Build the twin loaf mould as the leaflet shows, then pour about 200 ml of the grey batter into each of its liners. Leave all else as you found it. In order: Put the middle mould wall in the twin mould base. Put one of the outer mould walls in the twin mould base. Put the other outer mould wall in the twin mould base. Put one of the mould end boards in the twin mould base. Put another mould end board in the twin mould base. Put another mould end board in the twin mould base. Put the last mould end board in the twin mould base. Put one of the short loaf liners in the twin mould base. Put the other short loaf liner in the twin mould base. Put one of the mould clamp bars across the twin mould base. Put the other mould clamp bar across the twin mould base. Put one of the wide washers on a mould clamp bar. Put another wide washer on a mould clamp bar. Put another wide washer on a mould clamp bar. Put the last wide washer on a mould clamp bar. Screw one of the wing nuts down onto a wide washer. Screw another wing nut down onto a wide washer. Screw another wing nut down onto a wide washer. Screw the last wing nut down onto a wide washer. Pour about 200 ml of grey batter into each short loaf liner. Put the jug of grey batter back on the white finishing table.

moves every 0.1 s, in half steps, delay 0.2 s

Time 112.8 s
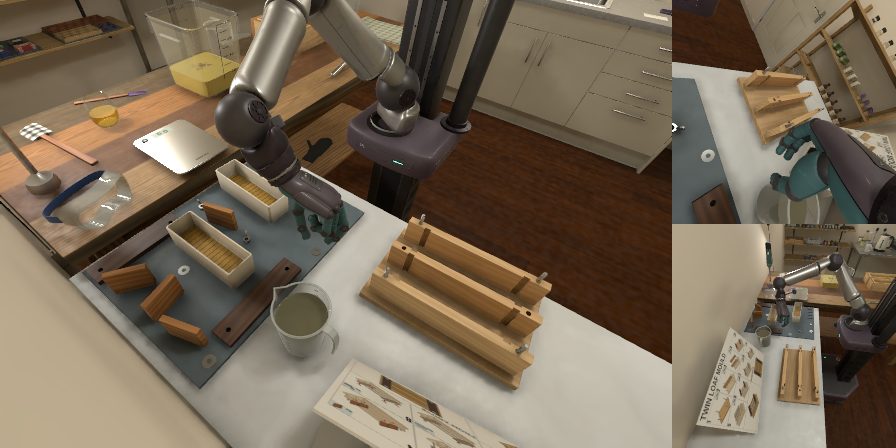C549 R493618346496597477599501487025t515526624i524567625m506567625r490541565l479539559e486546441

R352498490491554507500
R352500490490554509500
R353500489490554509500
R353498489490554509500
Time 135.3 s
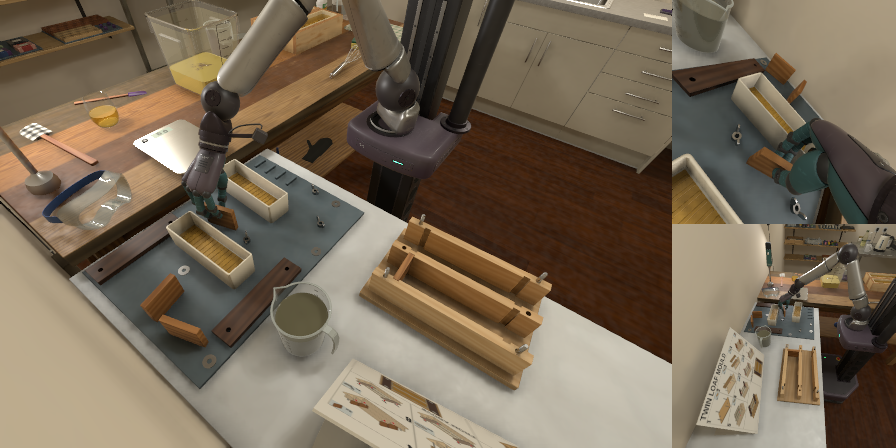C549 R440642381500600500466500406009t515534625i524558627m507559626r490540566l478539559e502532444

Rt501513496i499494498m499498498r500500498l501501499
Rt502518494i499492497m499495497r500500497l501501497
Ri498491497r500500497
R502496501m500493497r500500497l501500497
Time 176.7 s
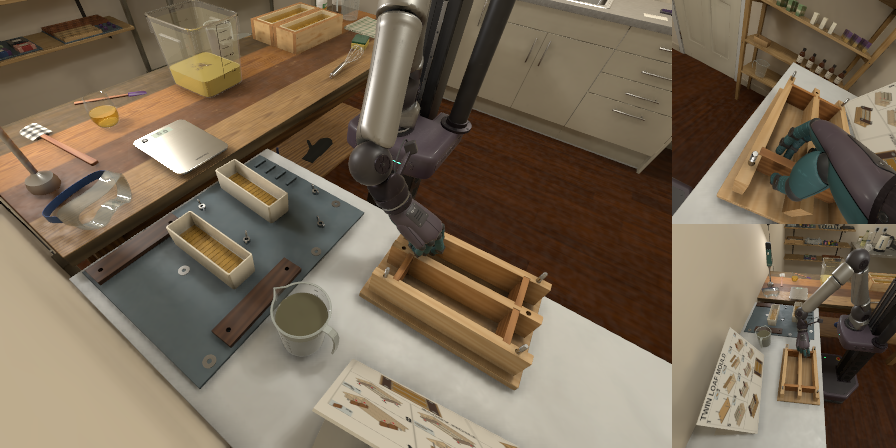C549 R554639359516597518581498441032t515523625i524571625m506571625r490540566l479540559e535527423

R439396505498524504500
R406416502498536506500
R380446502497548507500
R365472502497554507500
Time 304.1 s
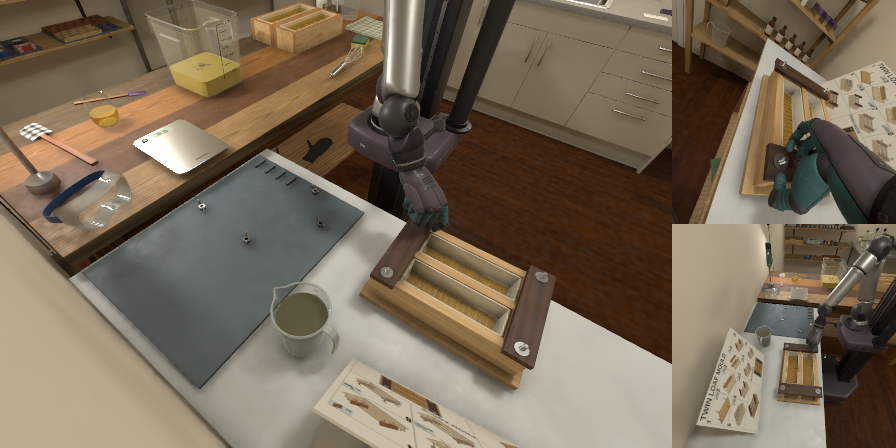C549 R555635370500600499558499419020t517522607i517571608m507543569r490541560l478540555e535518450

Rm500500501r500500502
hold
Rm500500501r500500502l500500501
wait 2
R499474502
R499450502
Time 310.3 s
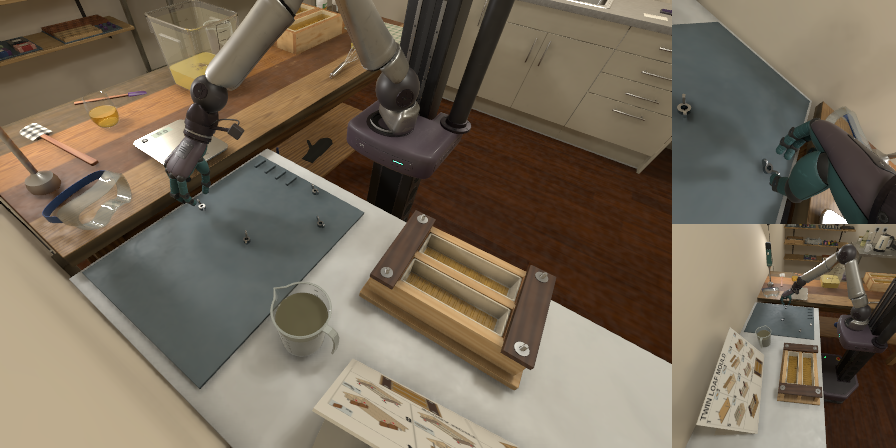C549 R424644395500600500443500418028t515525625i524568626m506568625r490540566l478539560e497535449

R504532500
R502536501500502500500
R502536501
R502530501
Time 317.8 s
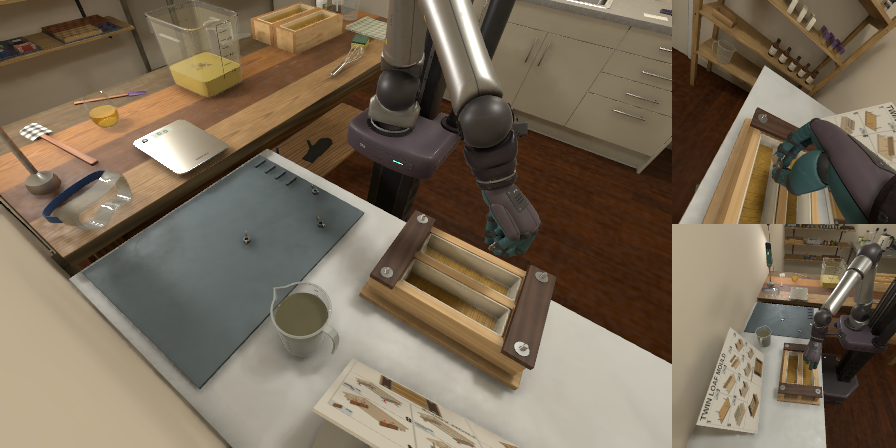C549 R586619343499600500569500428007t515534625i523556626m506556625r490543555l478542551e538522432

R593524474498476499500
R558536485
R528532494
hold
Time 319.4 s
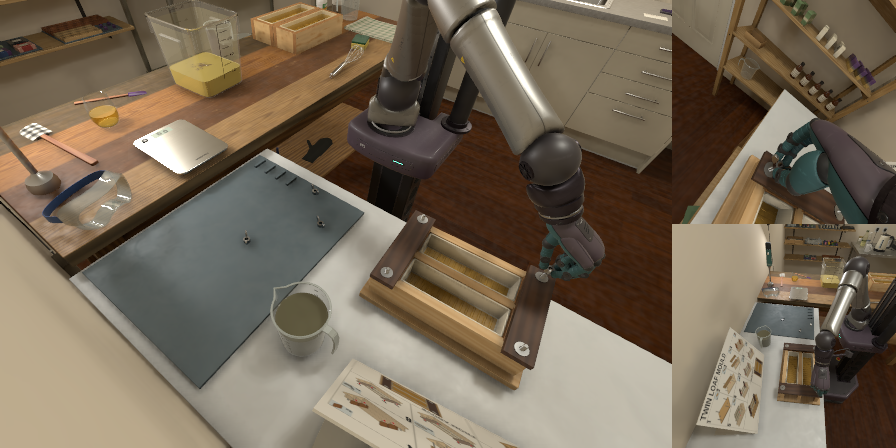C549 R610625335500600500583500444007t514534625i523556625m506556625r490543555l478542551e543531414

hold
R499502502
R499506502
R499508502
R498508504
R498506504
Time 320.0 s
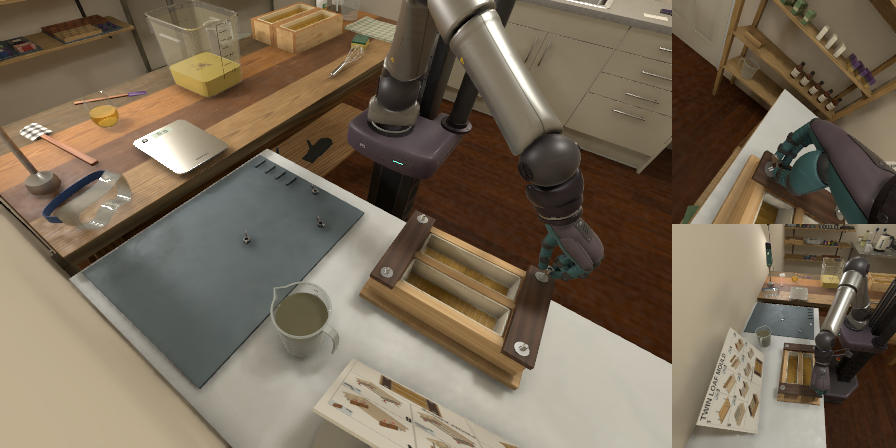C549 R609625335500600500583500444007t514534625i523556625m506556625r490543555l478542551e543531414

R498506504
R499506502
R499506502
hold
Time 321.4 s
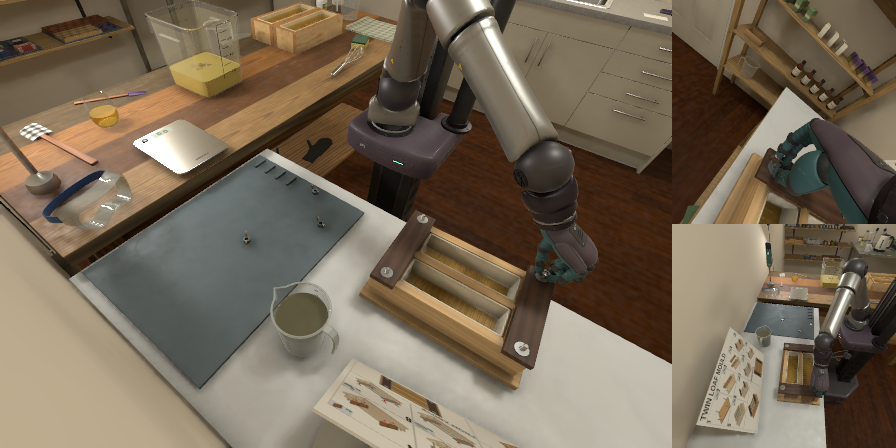C549 R609629335500600500582500443007t514534625i523556626m506556625r490543555l478542551e544532413

R498500504498592499500t504516495i499492497e628470573
R498500504498594499500e632480573
R498498504498590499500e626494566
R499498502497568501500
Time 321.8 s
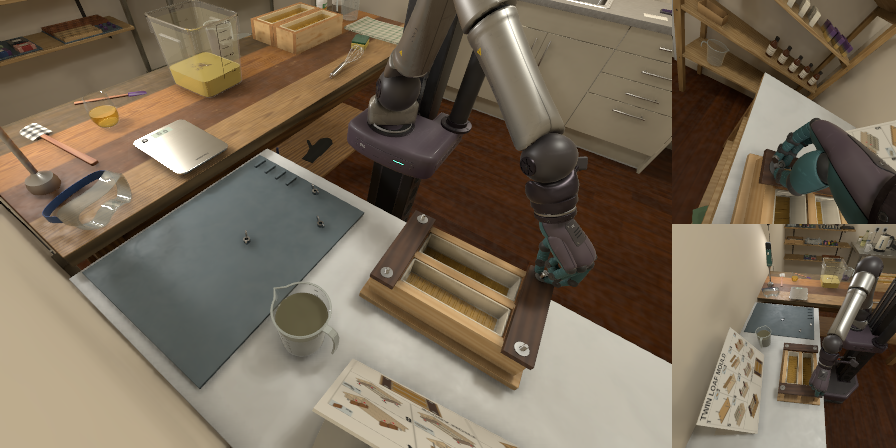C549 R609629335500600501552501415006t513534625i524555625m506557625r490543555l478542551e561527423

hold
Rt506516495m499492496
hold
hold
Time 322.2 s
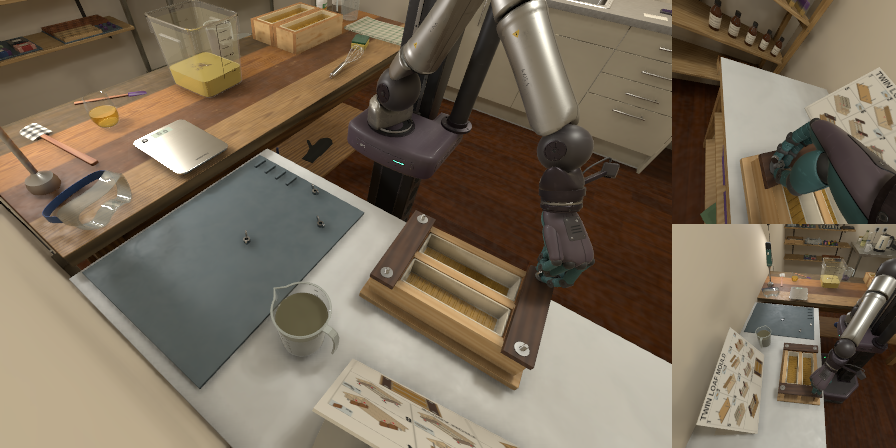C549 R609629335500600500521500402006t513534625i524555625m506557625r490543555l478542551e573527429

hold
R499496502t504513496i498493497m500494498
R499494502t502505499i499497499m500498499
R500494500t500499500i500501500m500501500
R502494496t500497500i500503500m500503500
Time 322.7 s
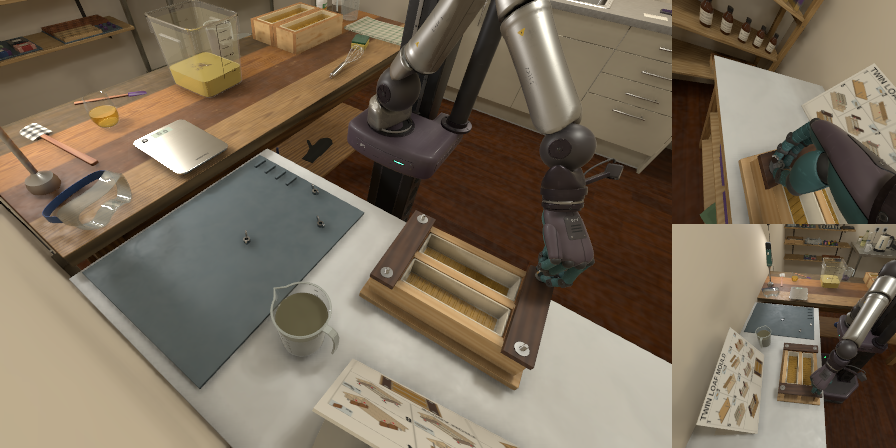C549 R609629335499600500519500402007t514534625i524556625m506557625r490543555l478542551e574527429

R508496497t500495500i500505500m500505500
R516496494t501486499i500516500m500515500r500499502l500499501
R524498490t502485499i500515500r500498506l501498505
R529498482t502492499r500499504l500498504
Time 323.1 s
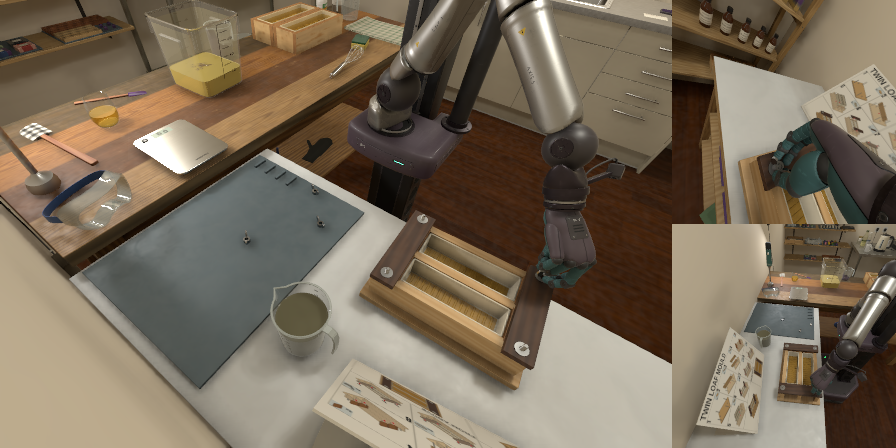C549 R610628334499600500519500402017t513529625i524560625m506561625r490543556l478542551e574527429

R529498473498492499500t501499500r500499506l501498506
R527500466500482500500r500499505
R512500462500476500500t500502500r500499505l501500504
R499498461501472498500m501500500r500500502l500500502
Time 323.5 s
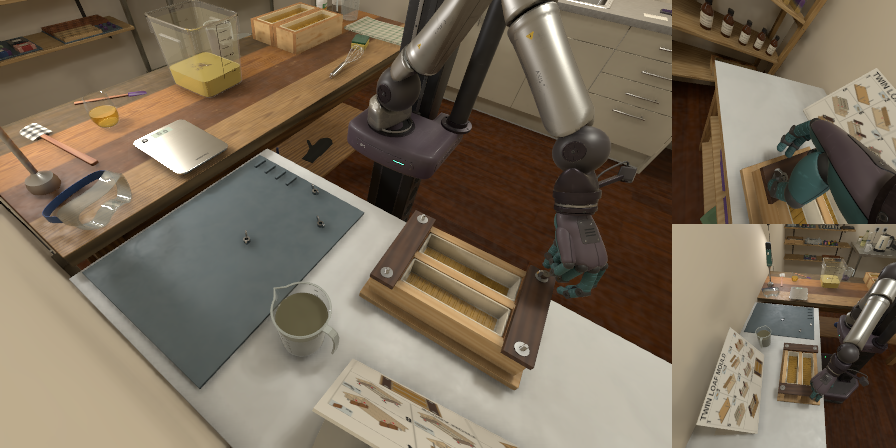C549 R614628332499600500520500402040t515518624i524573625m506573625r490541561l478539556e576528427

R482498466499472497500t500504500r500500501
R469498476499470497500t500505500
R460498492498470499500t498506500
R456498508498470499500t497505499
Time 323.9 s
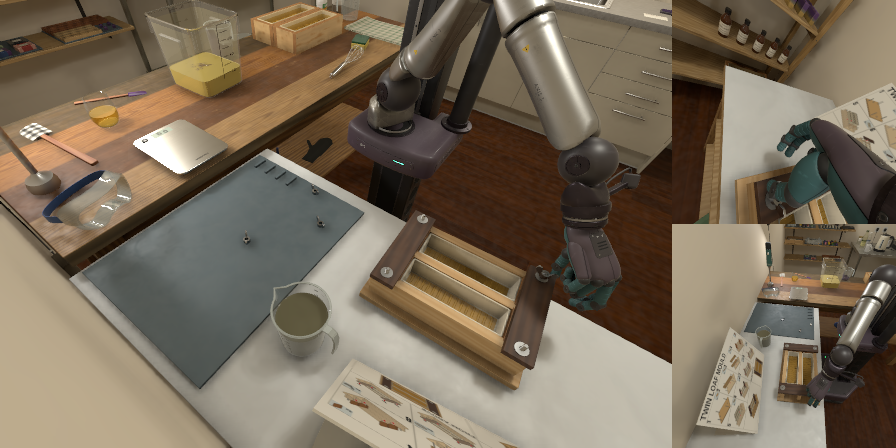C549 R615629326500600500535500406041t517517625i524574625m507573625r490540566l478539560e568531418

R461498527500470500500t494504499
R472498540500470500500t492500500
R490500550500468500500
R510500554500468500500t496494501
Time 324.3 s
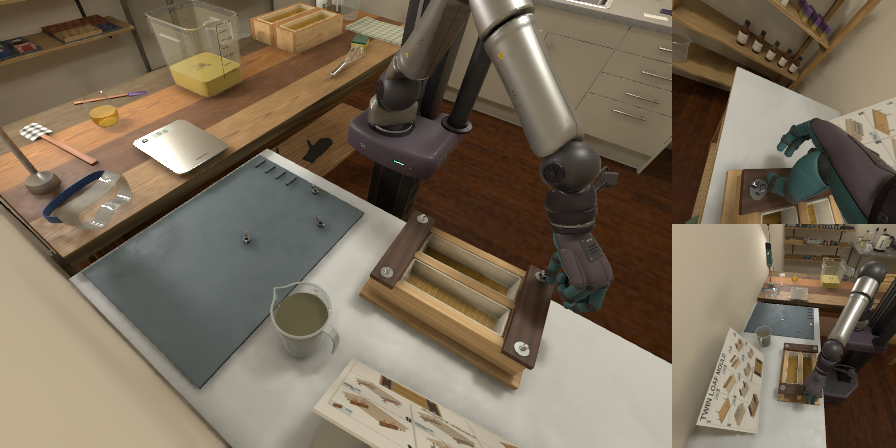C549 R609628326500600500549500413031t517527623i524574625m507573625r490540566l478539560e556530416

R528502548500470500500t499493501
R540500538500470500500t501493500
R548500520500470500500t503494500
R550498504501470498500t504496500
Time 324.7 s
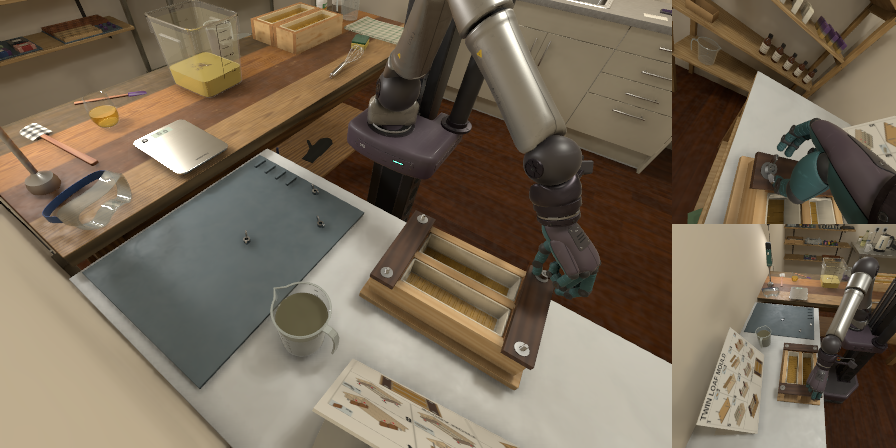C549 R610629333500600500563500422036t510522624i524574625m507573625r490540566l478539560e550529416

R543498485501472498500t506499501
R533498473501472498500t506502501
R517498464498472499500t506505500
R499500461498470499500t504508500
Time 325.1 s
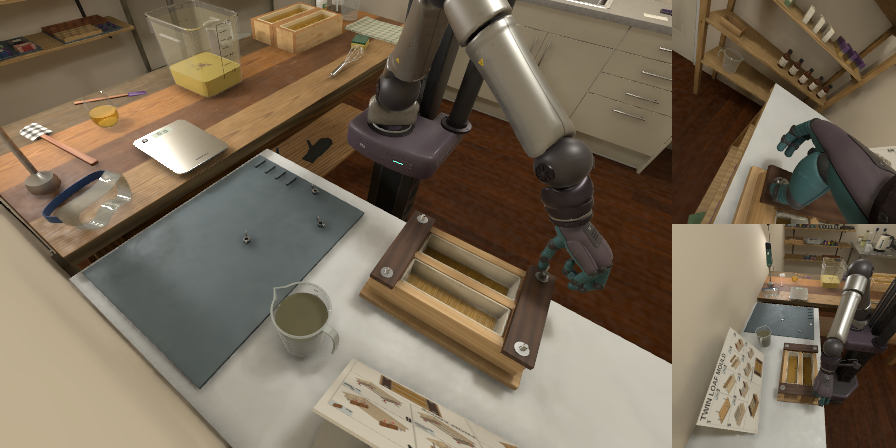C549 R618629334500600500574500433045t513513625i524574625m507573625r490540566l478539560e548534410

R481498468498470499500t501510499
R464498476498470499500t498509499
R456498492498470499500t496507499
R453500509500470500500t494504499
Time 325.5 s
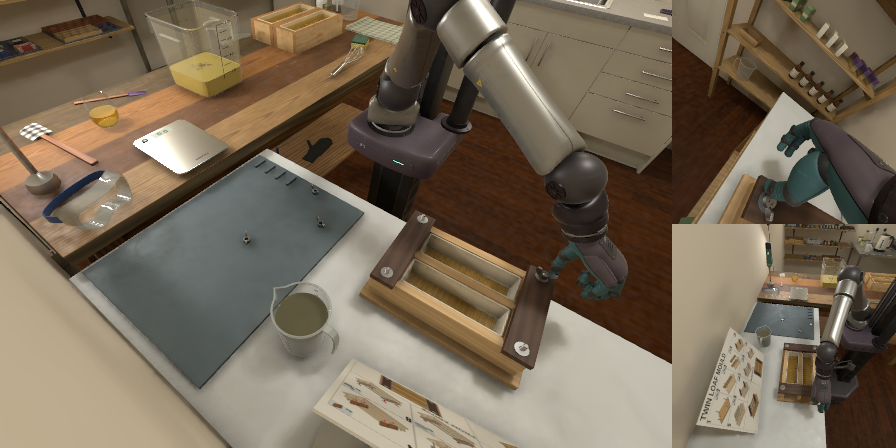C549 R618629329500600500584500446039t521519625i524574625m507573625r490540566l478539560e543539403

R457500525500470500500t492501500
R466502540500470500500t492496501
R483502551500470500500t494492501
R500502556500470500500t497490501
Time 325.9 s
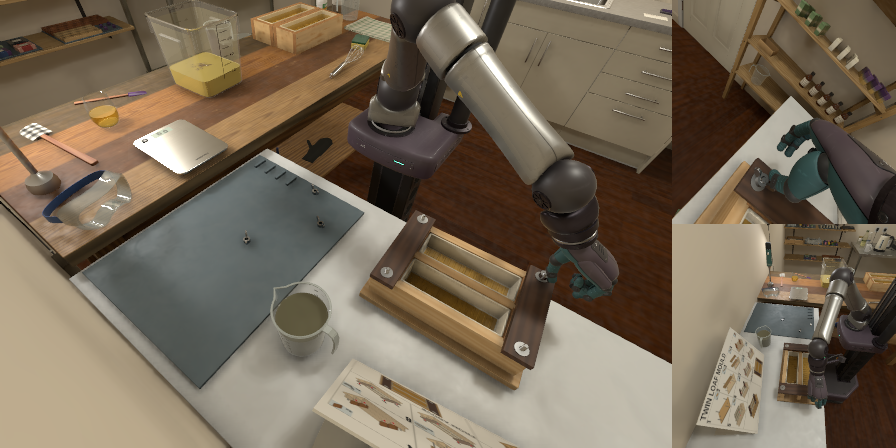C549 R613629329500600499592499460028t516530623i524574625m507573625r490540566l478539560e534542402

R521500552500470500500t500491501
R534500542500472500500t503493501
R544500525500472500500t505496501
R546500508500472500500t506499501
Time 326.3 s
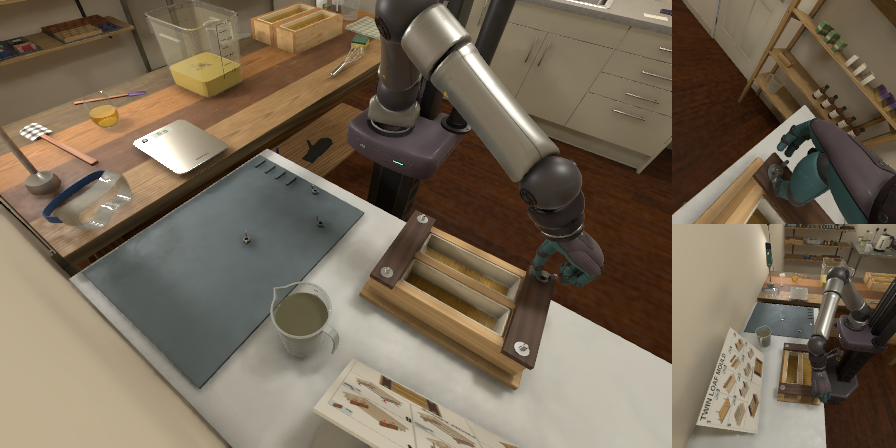C549 R613629337500600499597499475039t509519624i524574625m507573625r490540566l478539560e531543402

R541500489500470500500t506503500
R532500474500470500500t505506500
R516500466500470500500t503508500
R498498462500472500500t500509499
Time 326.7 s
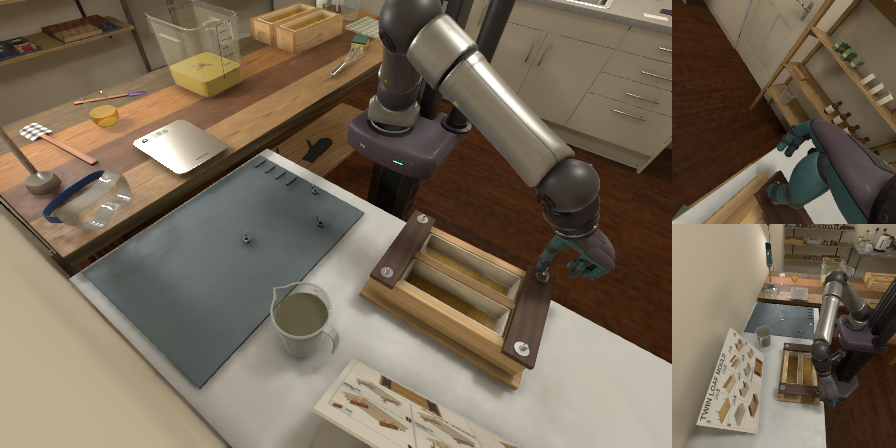C549 R619629338500600500600500491046t515512625i524574625m507573625r490540566l478539560e534548396

R478498465500472500500t497509499
R463498474500470500500t495507499
R453500489500470500500t493503499
R448502506500470500500t492499500
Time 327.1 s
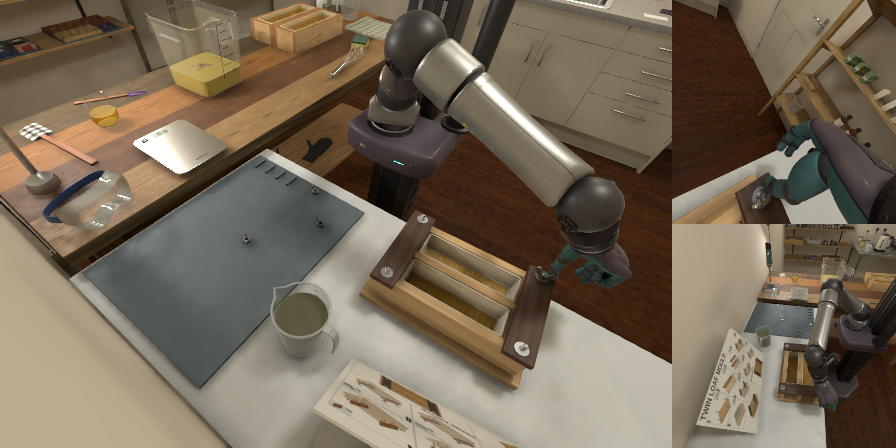C549 R620629333500600500600500505037t521521624i524574625m507573625r490540566l478539560e536553392

R451502525498470499500t493494501
R462500540500470500500t496492501
R478500552500470500500t499491501
R497500555500470500500t502492501
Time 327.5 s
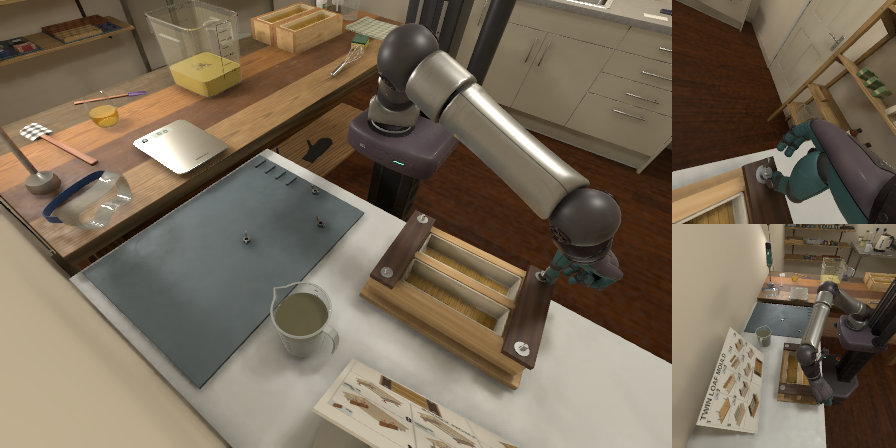C549 R614629333501600500598499521030t512528623i524574625m507573625r490540566l478539560e532556390

R516498550500472500500t504494501
R529500540500472500500t506498501
R539498525500472500500t507501500
R544500510500472500500t506504500
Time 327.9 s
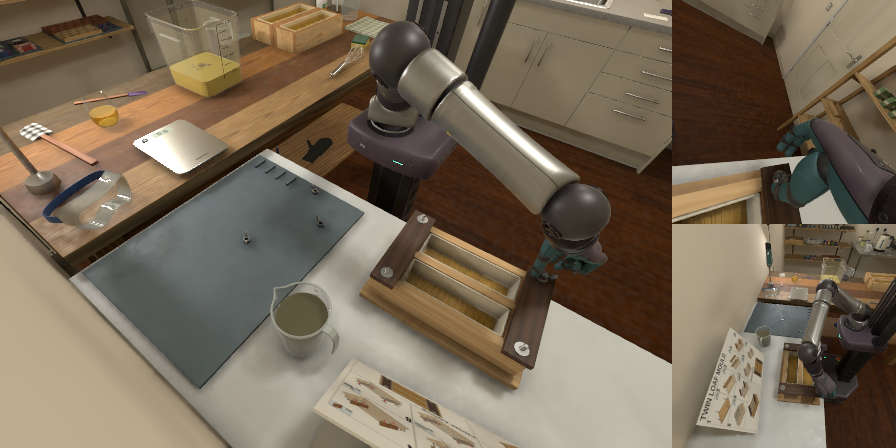C549 R612630341501600500593500538043t510515624i524574625m507573625r490540566l478539560e531556391

R541498489500480500500t504507500
R533498473t502509499
R516498461t499510499
R501500455t495508499
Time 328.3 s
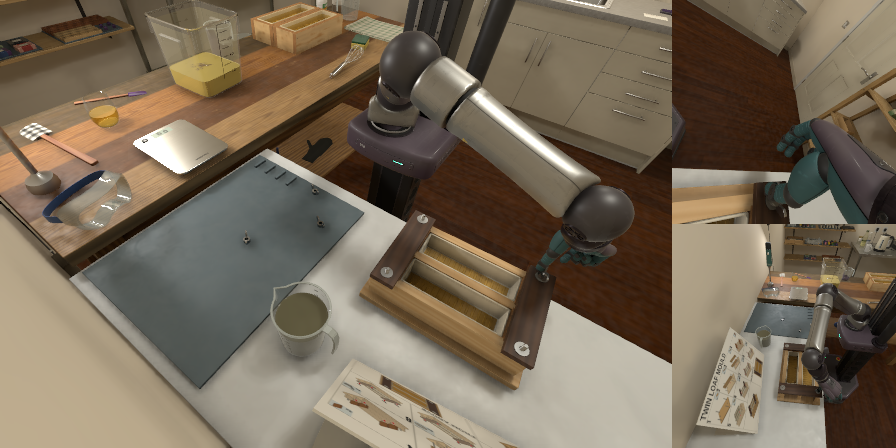C549 R618630342500600500587500550044t521514625i524574625m507573625r490540566l478539560e537560387

R485500459t493506499
R469500465t491503500
R456500480t491498500
R450500496t493494501
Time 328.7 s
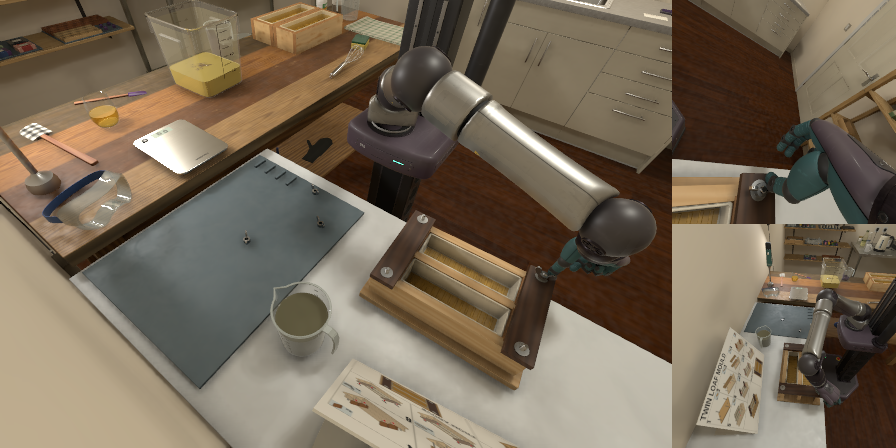C549 R619630337500600500586499551033t521526624i524574625m507573625r490540566l478539560e540563385

R454500518t496492501
R463500532t499491501
R482500542t502493501
R499498543t504494501
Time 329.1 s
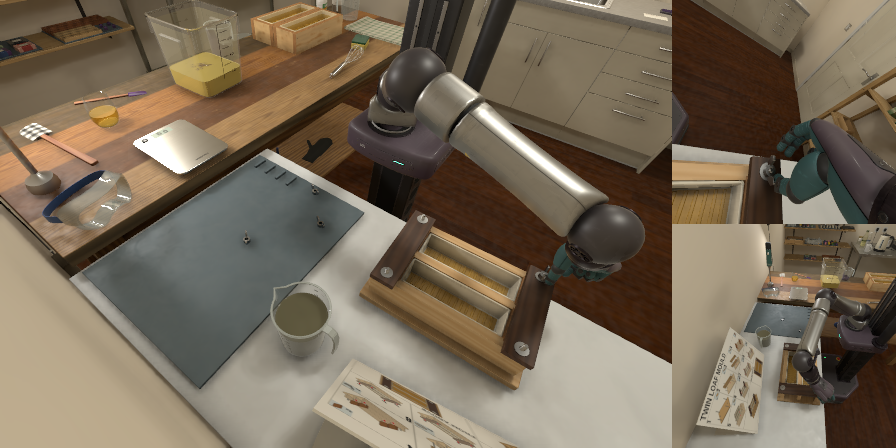C549 R613630335501600500586500551033t510525624i524574625m507573625r490540566l478539560e536563385

R508498534t505497501
R506498522t507499500
Rt507502500
Rt506504500
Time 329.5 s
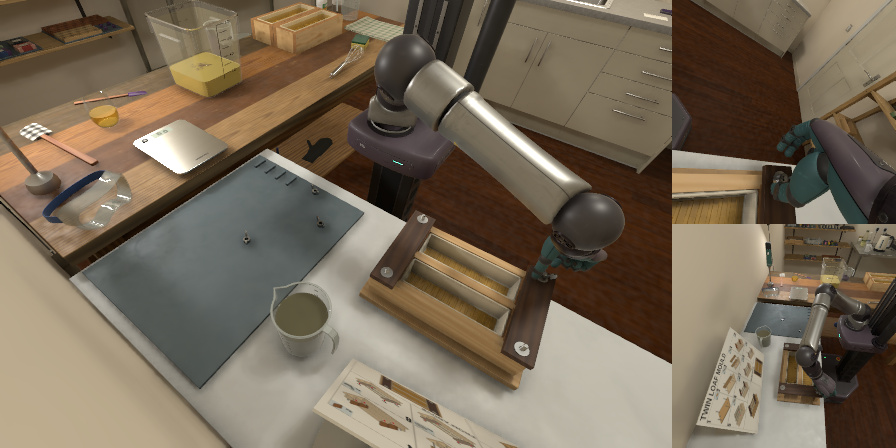C549 R611630340500600500586500551042t510516625i524574625m507573625r490540566l478539560e532559388

Rt504506500
Rt503507500
Rt502507499
Rt501506499
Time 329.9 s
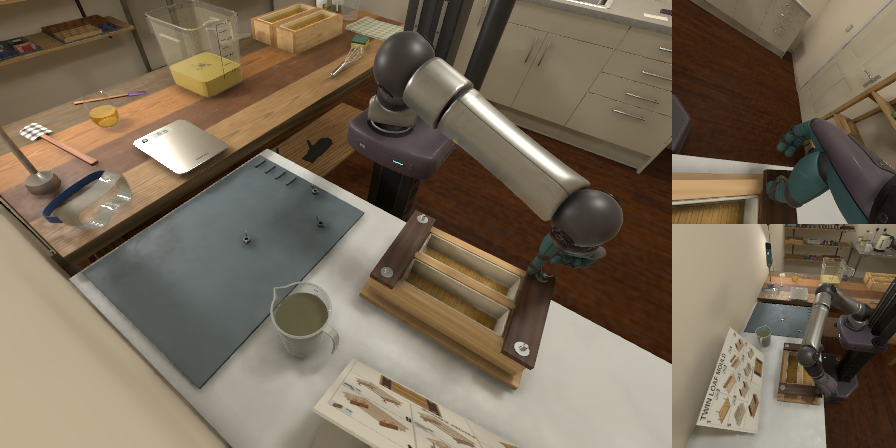C549 R611630341500600500586500551042t516516625i524574625m507573625r490540566l478539560e532559389

R499498502t499502499i500495500m500495500
R497498497t498500500
R495500491t498500500i500495500m500495500
R495500487i500495500m500495500
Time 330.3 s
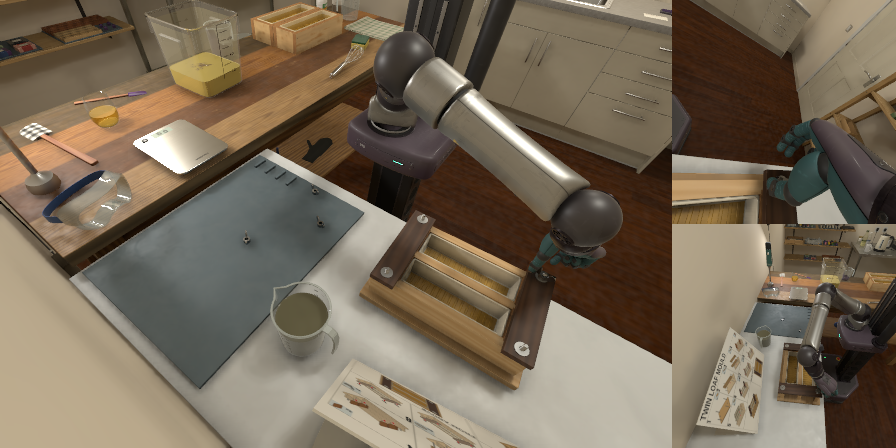C549 R611630341500600500586499551037t517519624i524571625m507570625r490540566l478539560e532559389

R493502486i500495500m500495500
R493500486i500495500m500495500
R490500487i500495500m500495500
R490500487i500495500m500495500
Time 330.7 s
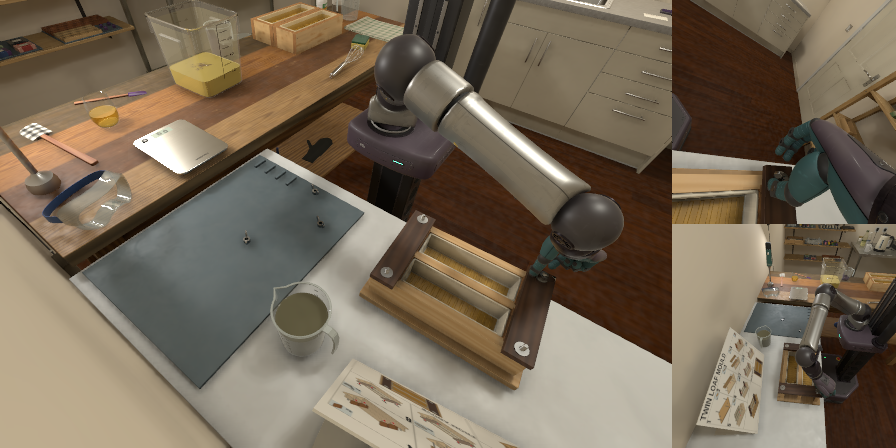C549 R611630339501600500586499551030t515519624i524565625m507564625r490540566l478539560e533560388

R492500488i500495500m500495500
Ri500495500m500495500
R499498497500514500500i500495500m500495500
R502500501500552500500i500495500m500499500
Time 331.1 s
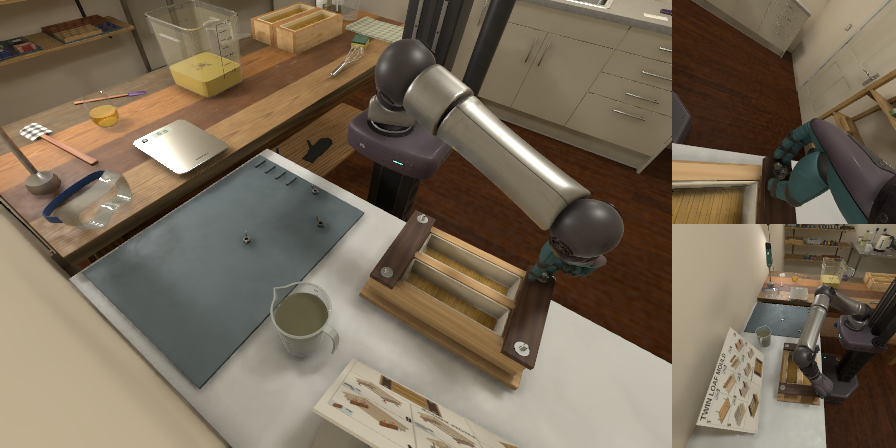C549 R609631337501600500586499551024t515519624i524559625m507558626r490540566l478539560e533561387

R502500501500590500500i500494500
R502500501500618500500t500506499i499499499m499497498
R502500501500630500500t500511498i499498498m499494497r500500498l501501498
R502500501500636500500t501515497i498497497m499491496r500500497l501500497
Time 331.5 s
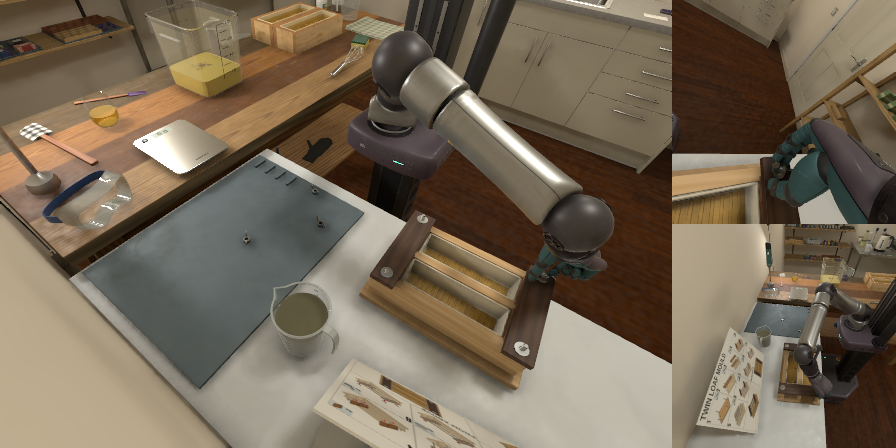C549 R610631336500600500597500525021t515519624i524552626m507557626r490540566l478539560e529553393

R500500500498634499500t501513498r500500497l501500497
R498500499498624499500i499497499m499490496r500500497l501500497
R496500498498614499500i500498500m499490497r500500497
R493500497498606499500t501508498i500497500m499489496r500500497l500500498e639436588
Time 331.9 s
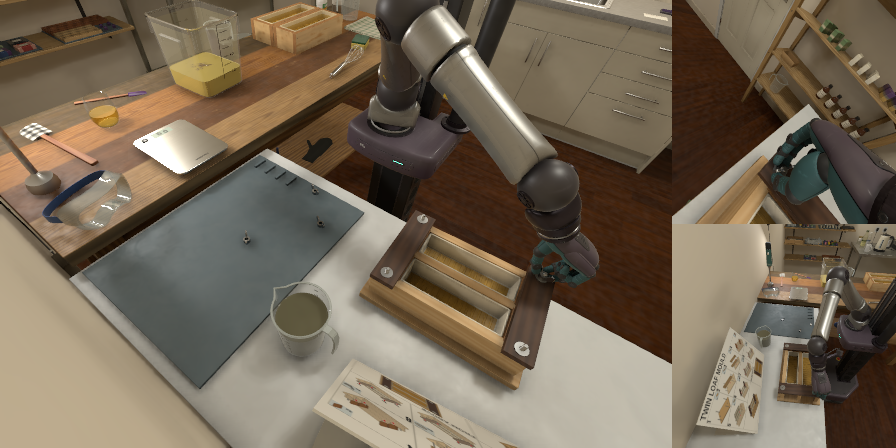C549 R611631336499600501590501456008t515529623i522549623m506557625r490540563l479539557e538536407

R493500497498602499500t501508498i500497500m500489497r500500497l500500498e642454581
R492500499497598501500i500497500m500488496l500500498e638472575
R491500501499598502500t501509498r500501498l500501498e635488567
R491502501499598502500m498487495
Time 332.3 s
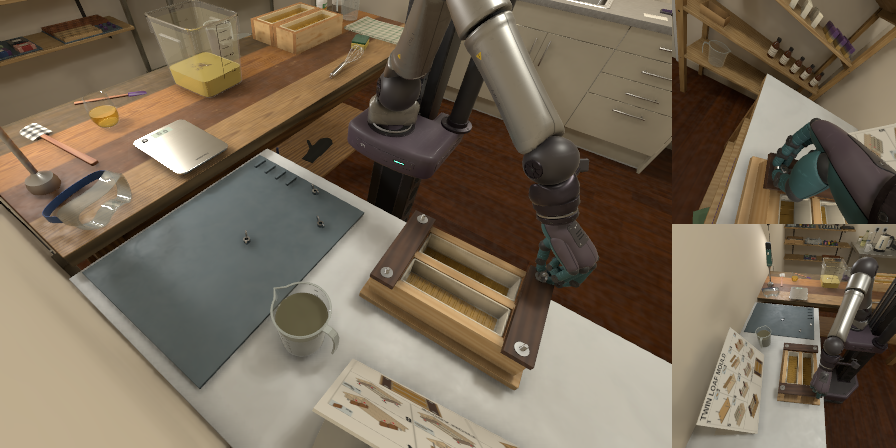C549 R612631335500600500552500415005t515531623i522546623m507556626r491540559l479539554e558528420

R491502501499600502500t502509498r499501498l500501499
R489502500499610502500t502510497r499501499l500501499
R489502500499622502500
R488502502499632502500r500502499l500501499
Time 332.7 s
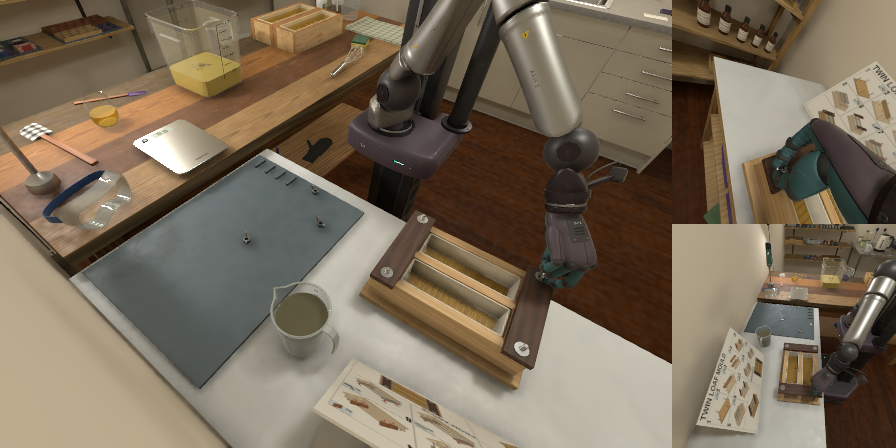C549 R611630335501600500510500401005t514531623i522545623m509557627r490541557l479540552e573527427

R490502502500632504500
R494502504500602504500
R496502505501562503500
hold
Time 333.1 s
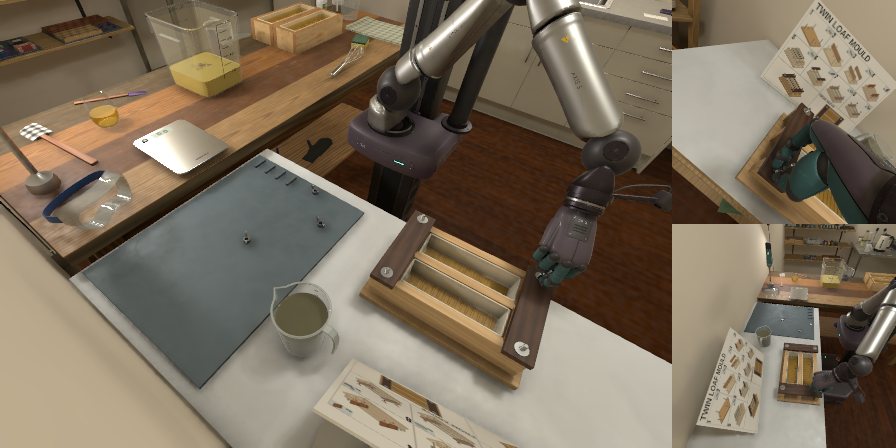C549 R610630334501600500441500419006t512529624i522544623m508557628r490543556l478542551e594536429

Rt507513497m497486494
hold
hold
R499504508502480501500t506510498m498488495
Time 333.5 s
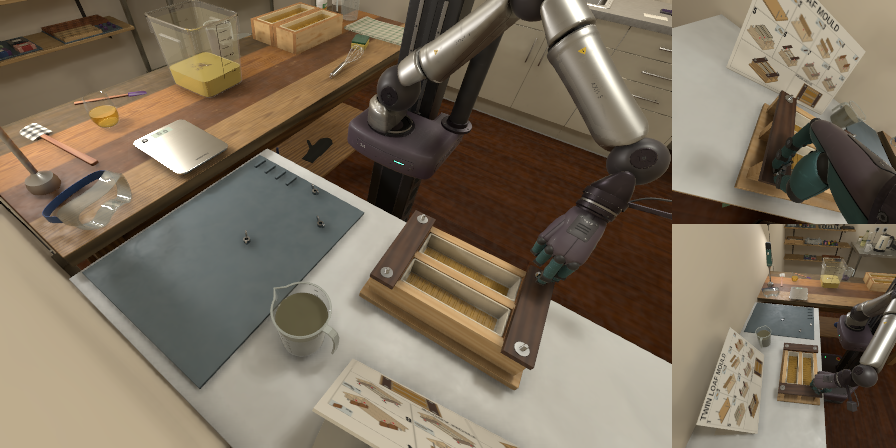C549 R610630333500600499427499431006t511529623i522544623m508558628r490543556l478542551e596538428

R499504508502456501500t502504499m499495498
R501504509502436501500t500499500i500501500m500501500
R501504509500432500500t499497500i500503500m501503500
R501502507500446500500t499494500i501505500m501506500
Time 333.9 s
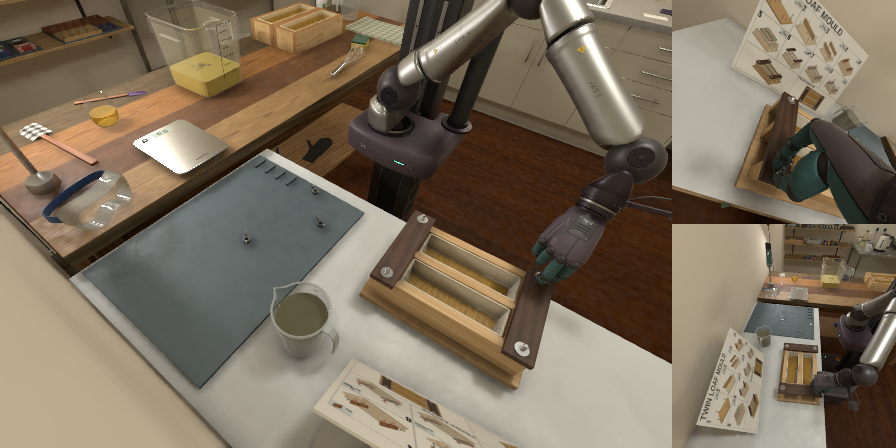C549 R610630334500600500436499423006t512530623i522545623m507558628r490543556l478542551e593536430

Rt501491500i501519501m500516498r500498504l500499501
Rt502496500i501521501m500515497r500499504l501498505
Rt503501501i500520501m499511497r500497504l500498504
Ri500507501m499499499r500499505l501498504
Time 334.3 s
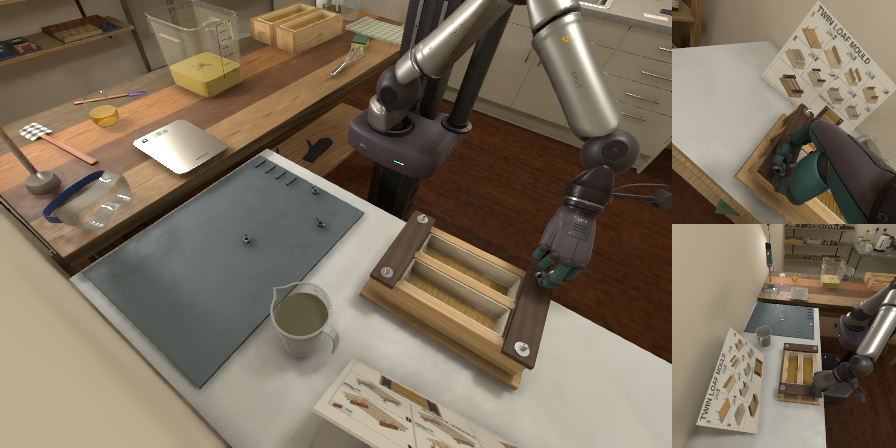C549 R610630334500600500459499409025t512522624i524558624m508568626r490542558l478541552e588532431

Ri500500501m499495501r500499505l501498503
Rr500501503
Rt501501500r500500502l500500502
Rr500500502
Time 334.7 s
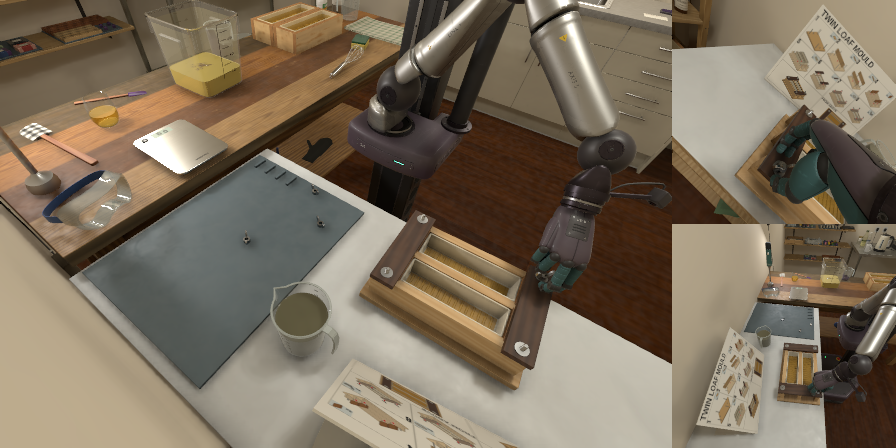C549 R610630334500600500460499408030t514525624i524569625m507570625r490540564l479538557e588532431

hold
R499500502l500501501
R497500501
hold
R497500501
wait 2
R499474502
